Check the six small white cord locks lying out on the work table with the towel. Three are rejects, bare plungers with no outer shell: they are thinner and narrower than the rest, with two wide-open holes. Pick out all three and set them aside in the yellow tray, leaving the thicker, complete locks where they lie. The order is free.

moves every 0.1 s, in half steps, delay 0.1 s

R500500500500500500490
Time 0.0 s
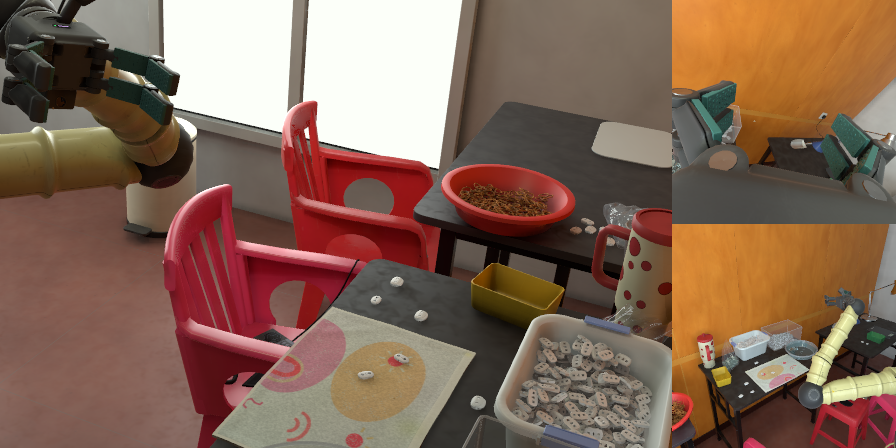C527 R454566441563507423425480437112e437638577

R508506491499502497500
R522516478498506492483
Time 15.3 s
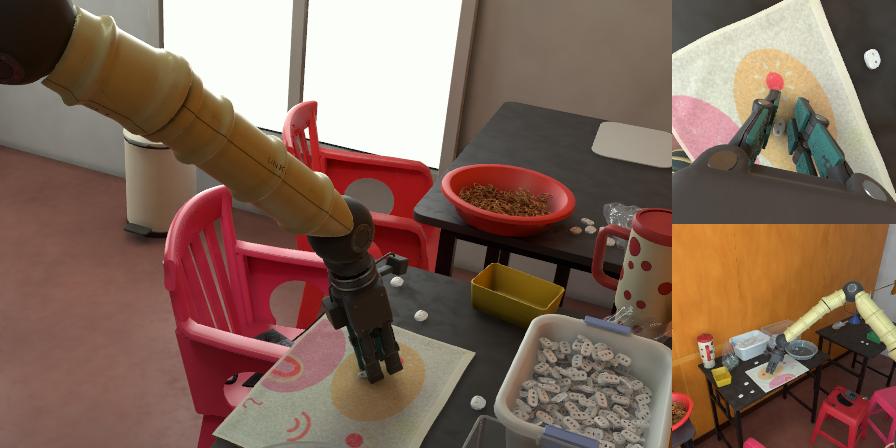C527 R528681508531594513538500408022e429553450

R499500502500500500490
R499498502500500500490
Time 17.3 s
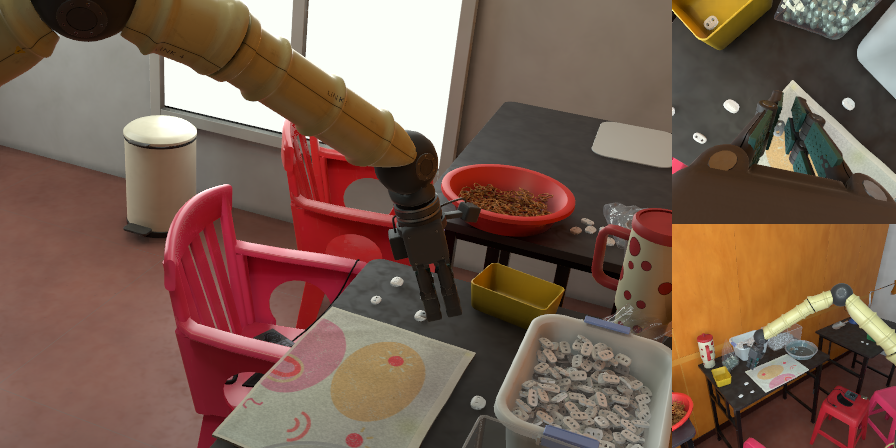C527 R554666530534594497493500400014e440553487

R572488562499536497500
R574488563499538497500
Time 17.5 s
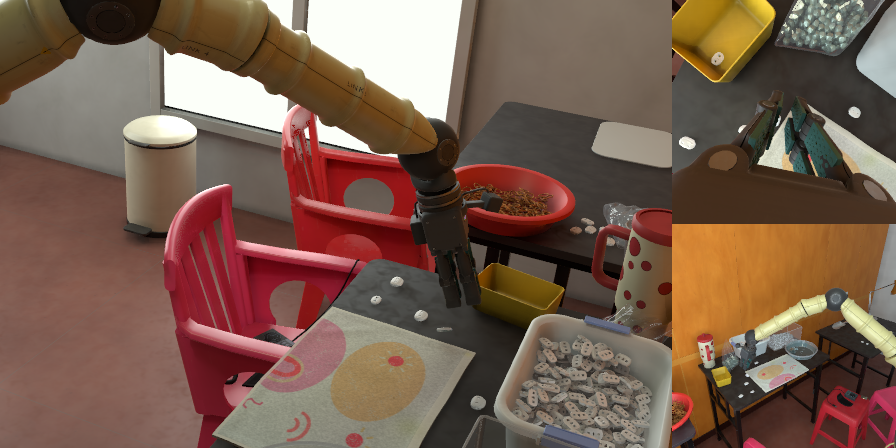C527 R562665537533594493480500402007e444558498

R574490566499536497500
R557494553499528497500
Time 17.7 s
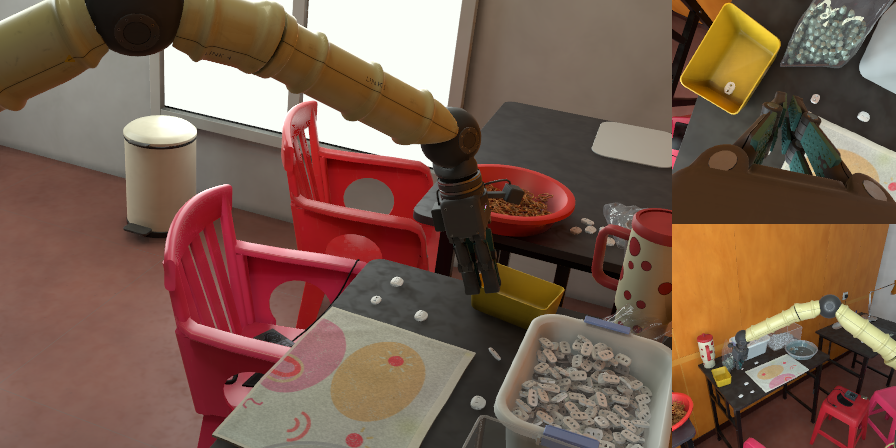C527 R572664545532594487464500407006e448565509

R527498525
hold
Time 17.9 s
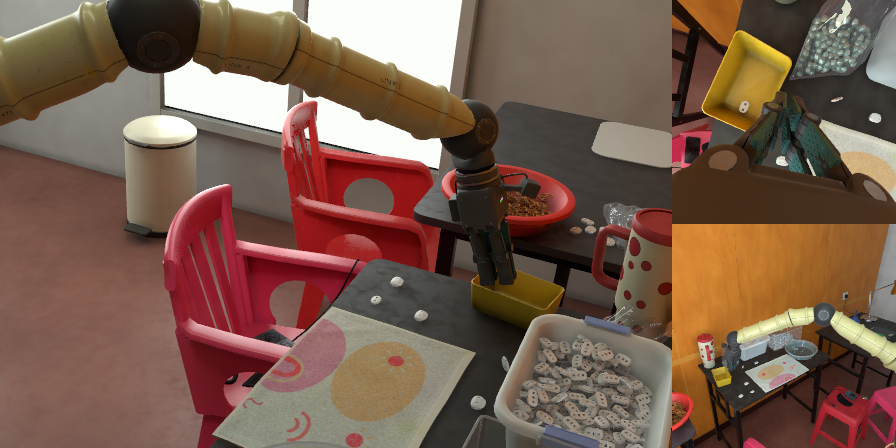C527 R574664547531594486461499408006e450570514

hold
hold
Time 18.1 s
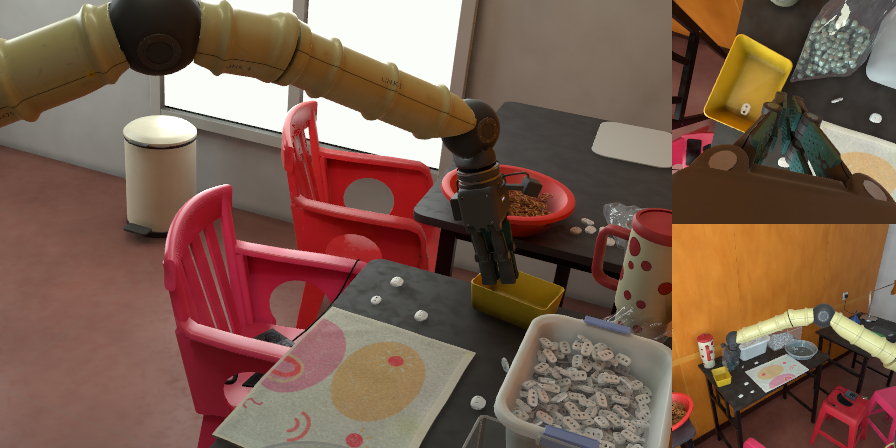C527 R574664547532594486461500408006e450570514

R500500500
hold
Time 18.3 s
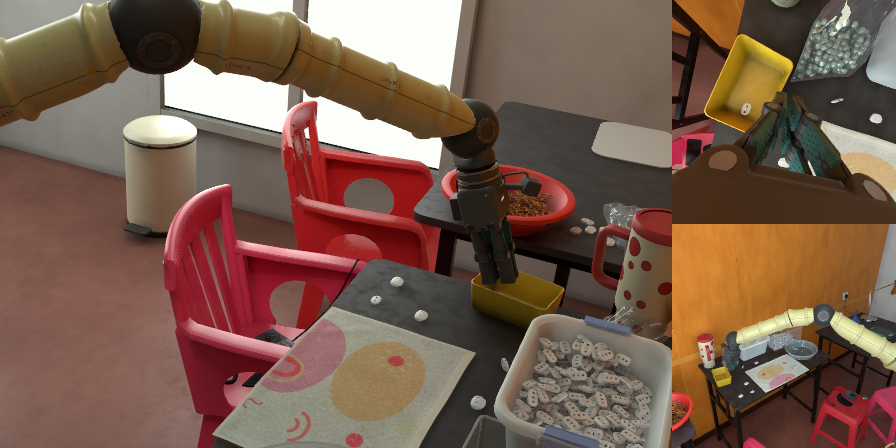C527 R574664547532594486461500408006e450570514

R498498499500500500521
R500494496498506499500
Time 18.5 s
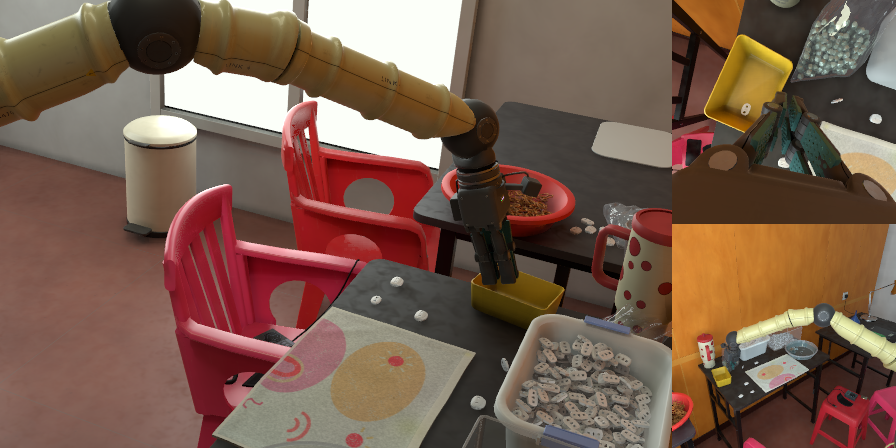C527 R574664547532594486461500408008e450569514

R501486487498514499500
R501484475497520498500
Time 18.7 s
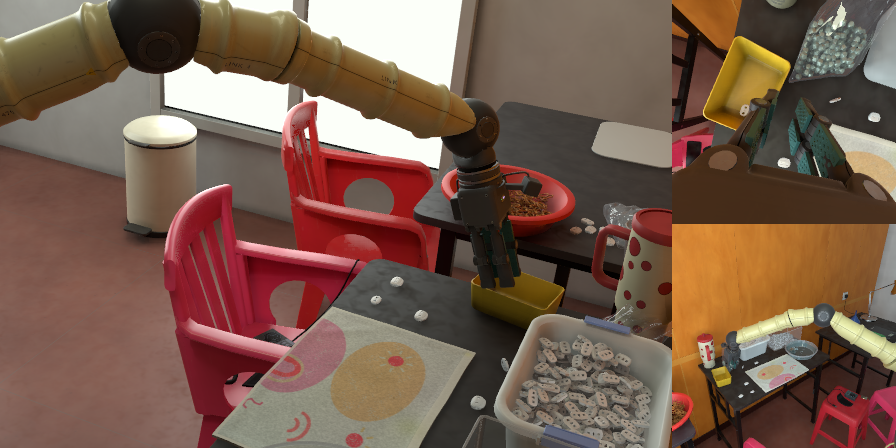C527 R574663546532593484457499410027e450569514

R503490464496526495500
R505498461496530495500
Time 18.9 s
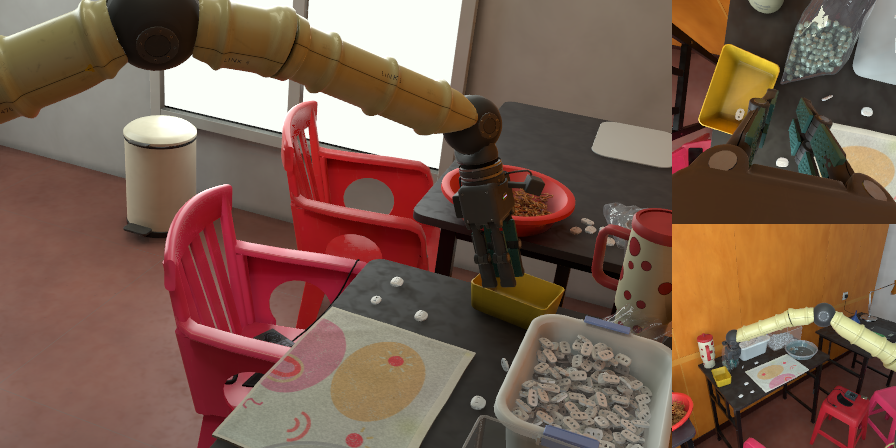C527 R574661542532593480448499414027e449568516

R504502458495534497500
R503506457495536497500
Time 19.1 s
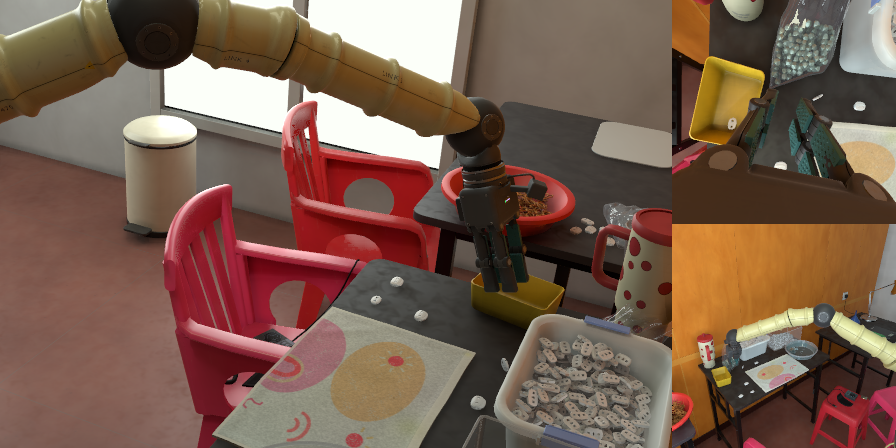C527 R575662537530592475438499421027e449569517

R503506460495536497500
R504508463495534497500
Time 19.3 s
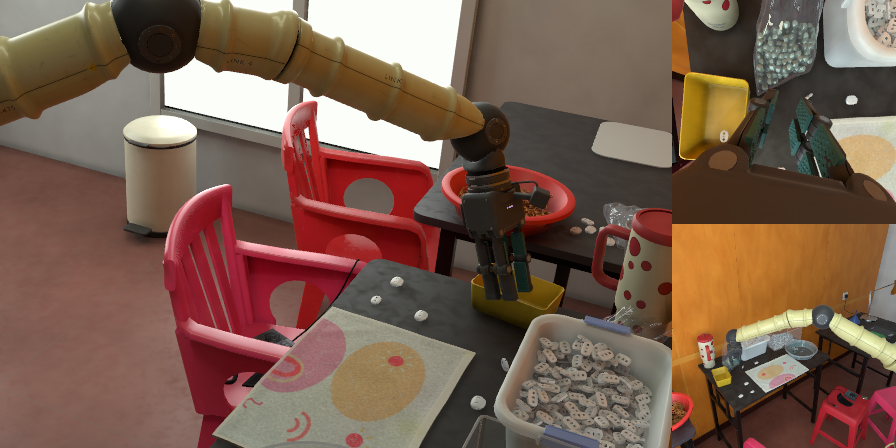C527 R575662533527591470428498431027e450571519

R501512463493534496500
R501514463493534496500
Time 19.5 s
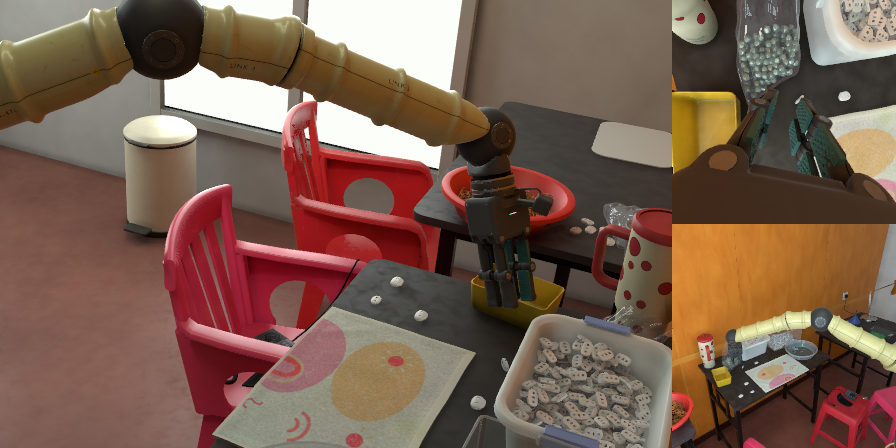C527 R576664529524590464420498440027e451574520

R501514463493534496500
R501518463495534497500
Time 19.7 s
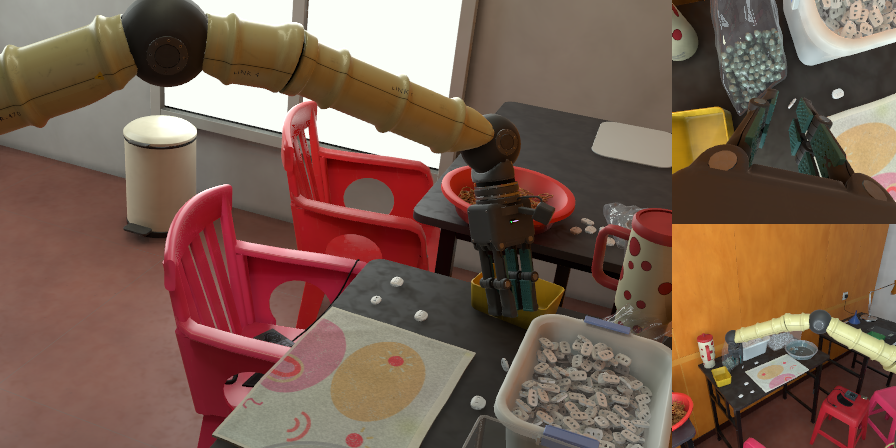C527 R576665524521589460413498451027e452578522

R503520464495534497500
R503522469495532497500
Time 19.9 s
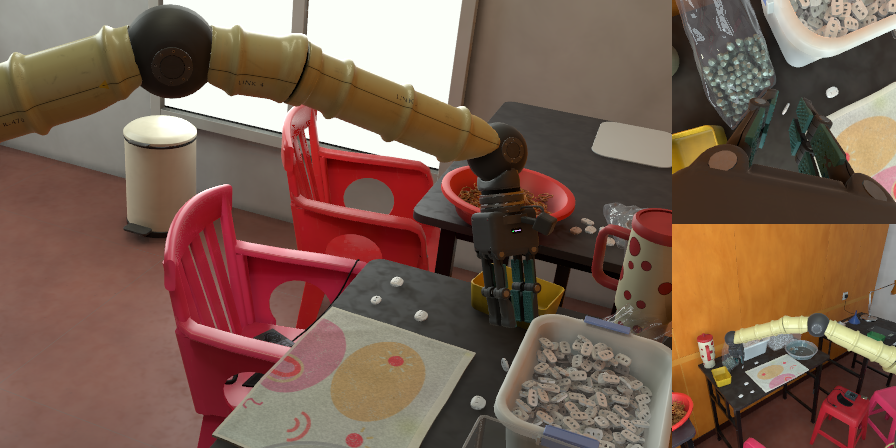C527 R576667520516588456407499463027e454582522

R502524473495530497500
R500520481495524497500
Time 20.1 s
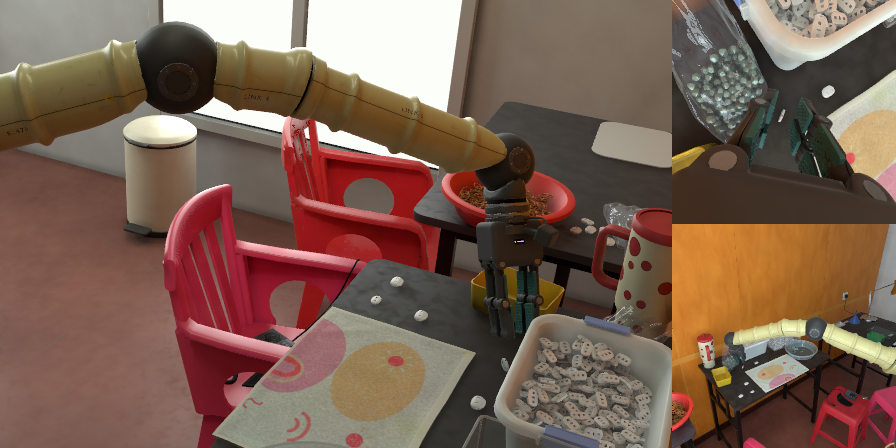C527 R576670518512588453404499474027e455588523

R498516487497516498500
R499510495498508499500
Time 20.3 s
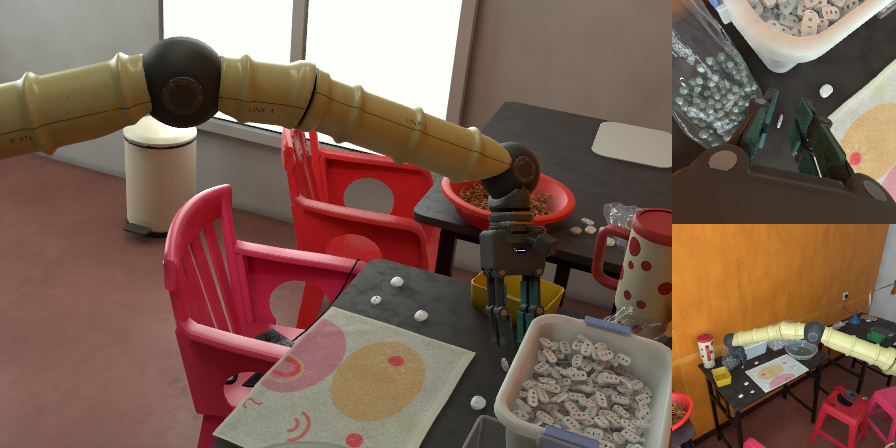C527 R576672516510587451402499480027e456591523

R499504497498504499500
hold
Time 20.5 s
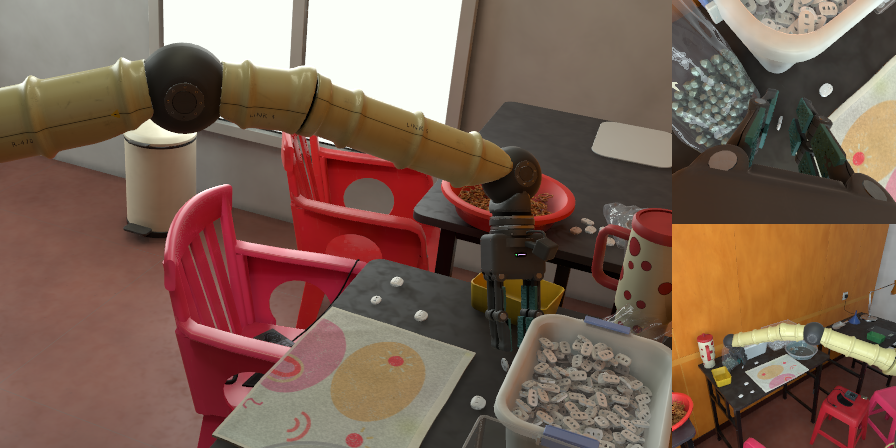C527 R576673516509587451402500482027e457592524

hold
hold
R499500502
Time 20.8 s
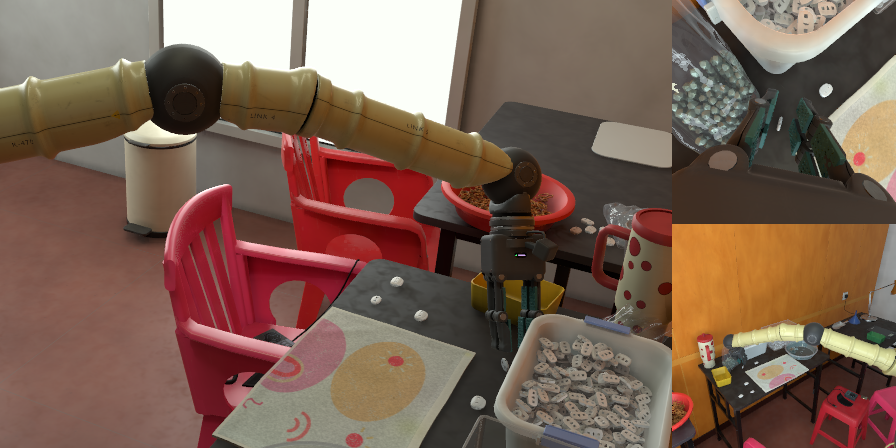C527 R576673516509586451402500482027e457592524

hold
R497500501
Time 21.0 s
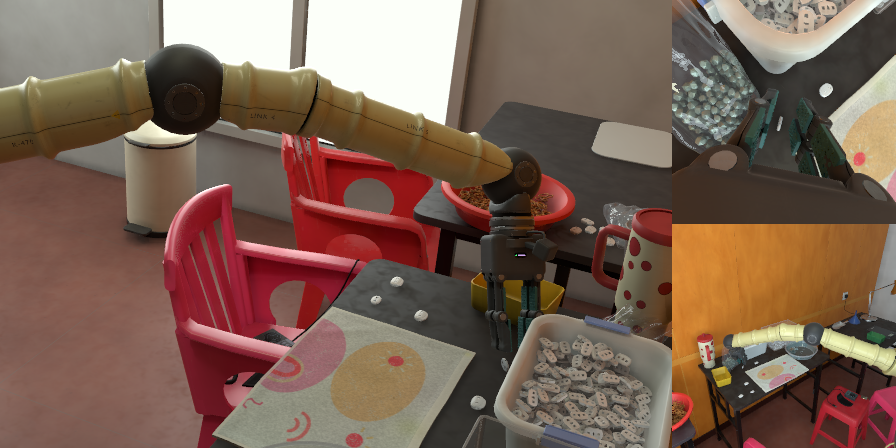C527 R576673516509586451402500482027e457592524

hold
hold
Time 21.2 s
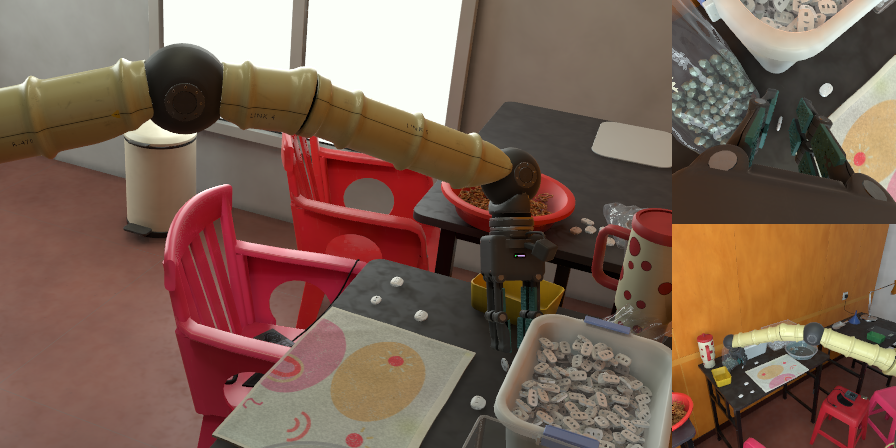C527 R576673516509586451402500482027e457592524

hold
R498510499500500500491
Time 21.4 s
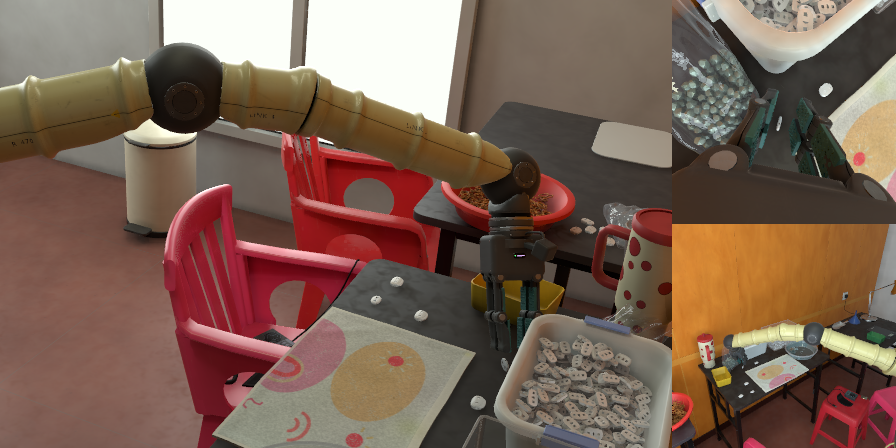C527 R576673516509586451402500482027e457592524

R495518497
R495524497
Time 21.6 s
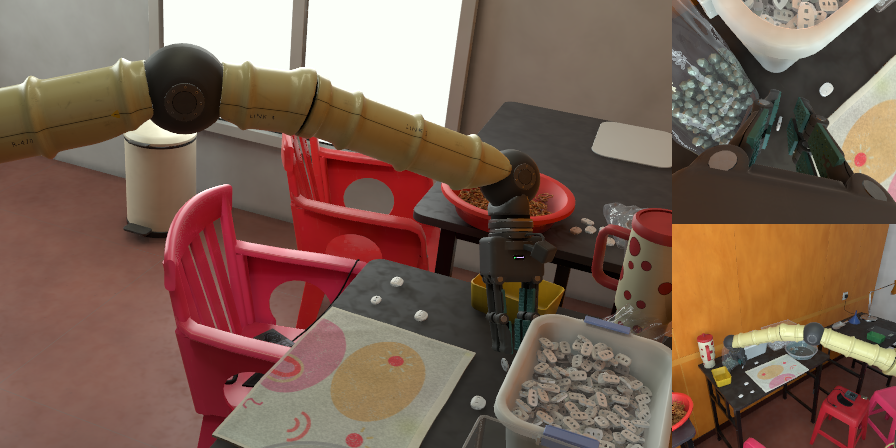C527 R576675515509586450402500482018e457592524

R498522499501498498500
R500518500
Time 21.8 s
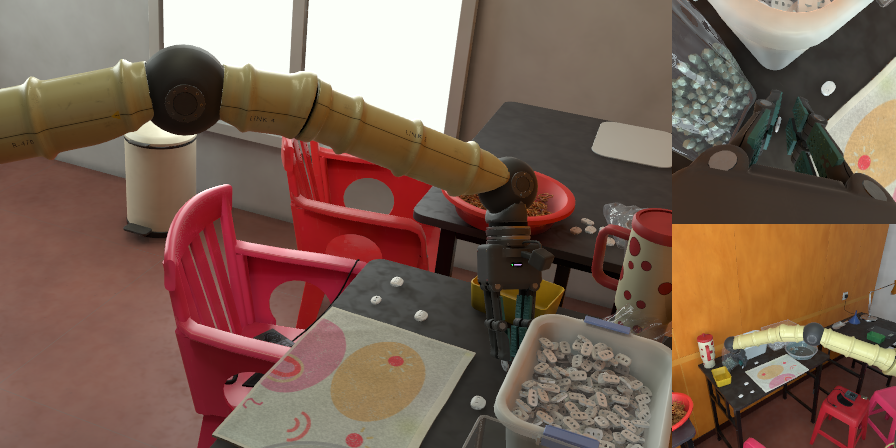C527 R576678515510587451402500481018e457593524

R498512499
R500506500
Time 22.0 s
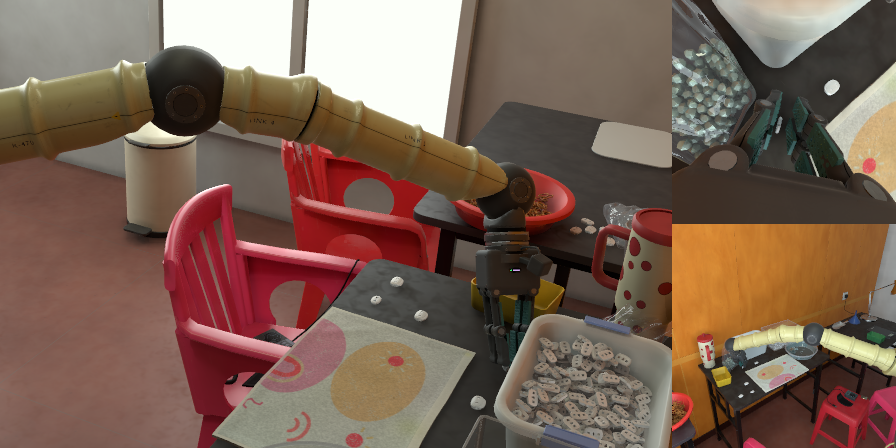C527 R576680515510587451402500481018e457593523

R499504502
hold
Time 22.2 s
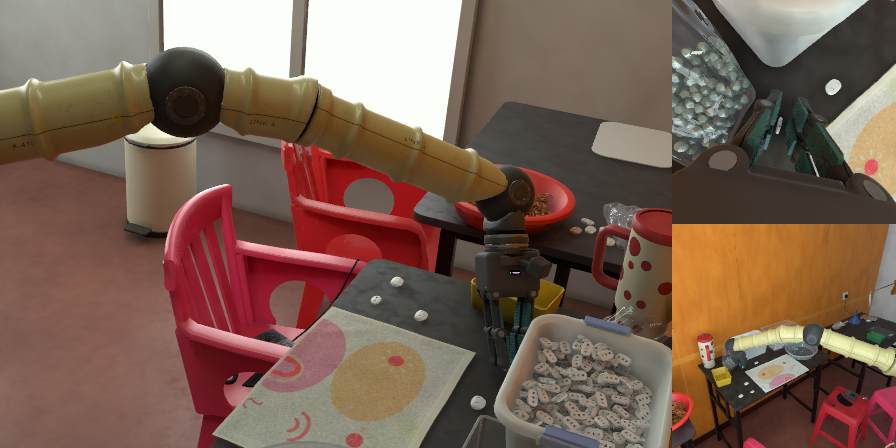C527 R576680515510587451402500481018e457593524

R499500502500500500481
R500498500
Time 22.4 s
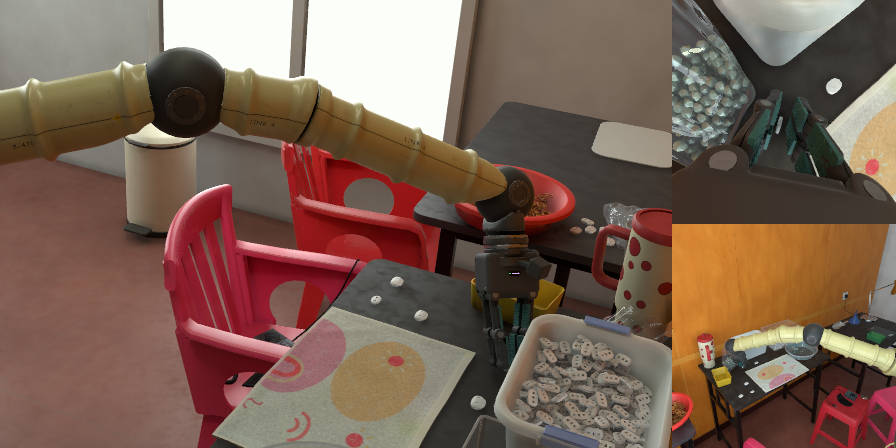C527 R576680515510587451402500481010e457593524

hold
hold
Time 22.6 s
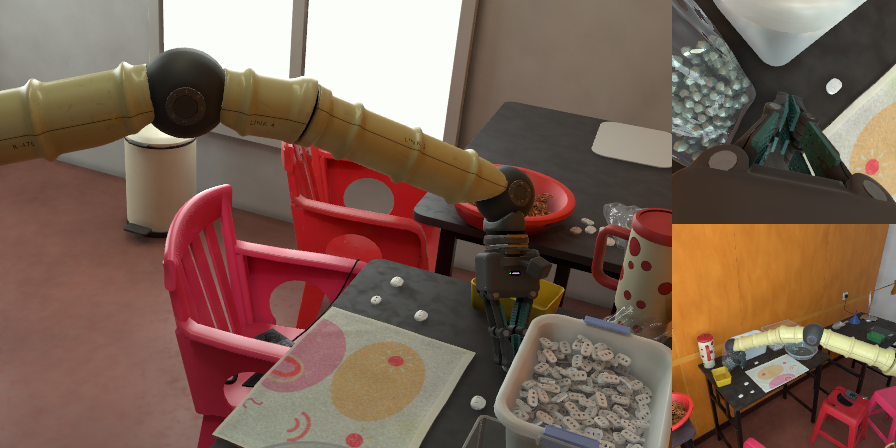C527 R576680515510587451402500481003e457594524

hold
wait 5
R493488508502494501500
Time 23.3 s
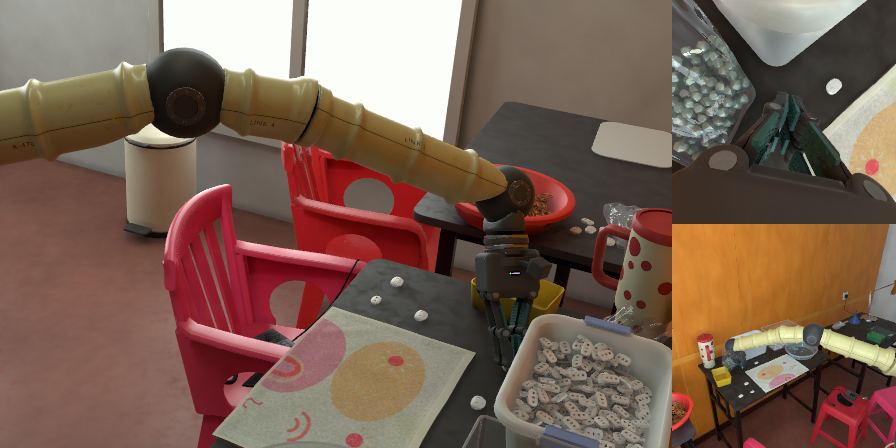C527 R576680515510587451402500481004e457594524

R490476517502488501500
R486462531503482502500
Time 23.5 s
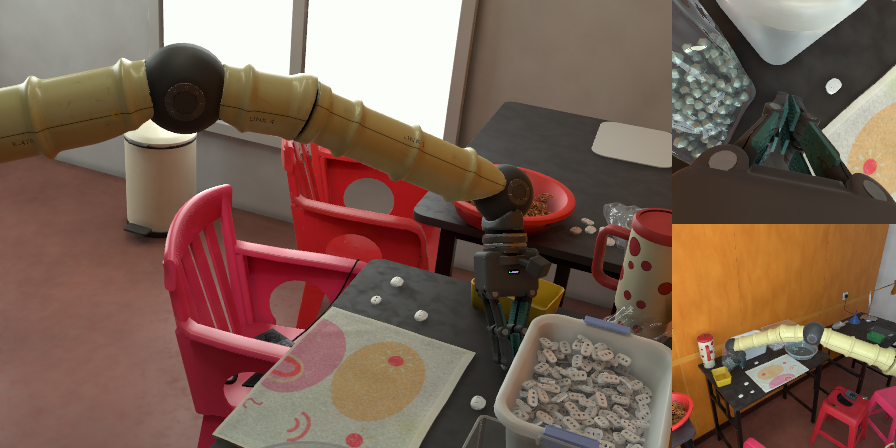C527 R575678516512587452403500477004e456589524

R487460541505476503500
R493460550505470503500
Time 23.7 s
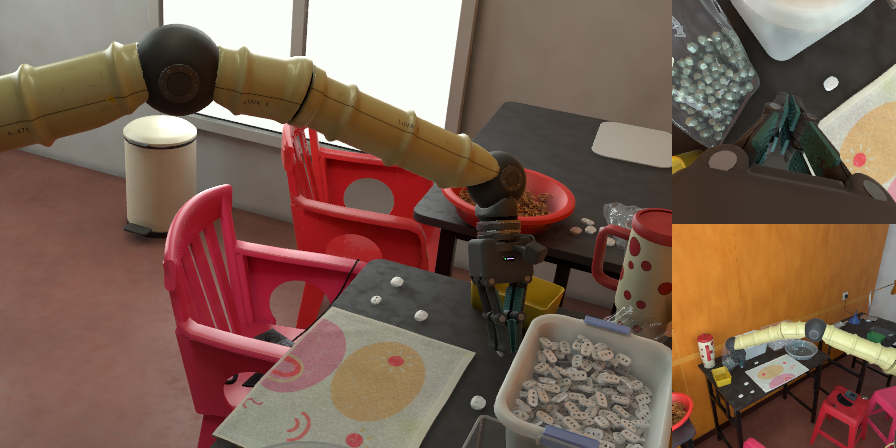C527 R573674521515588455405499468004e454583524

R499464556505468503500
R505468561507468504500
